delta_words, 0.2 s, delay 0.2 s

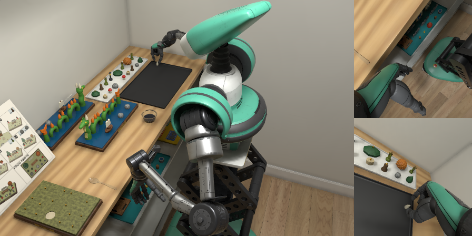R -112 996 1834, -5 100 3, -80 -6 60, 13, tips 15 27 124, 15 66 125, 6 43 74, -10 40 66, -22 39 60. L -79 1062 846, 54 78 -31, 60 -61 -51, 96, tips 15 12 123, 21 -106 124, 4 -106 125, -13 -107 122, -28 -104 102. Base. Camera 1035, 1 62 79, 100 -1 0

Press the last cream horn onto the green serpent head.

R right 2 down 18 tipaway 0 open 1t500500500i500500500m500500499r500500500l500501499 L right 0 B500500500
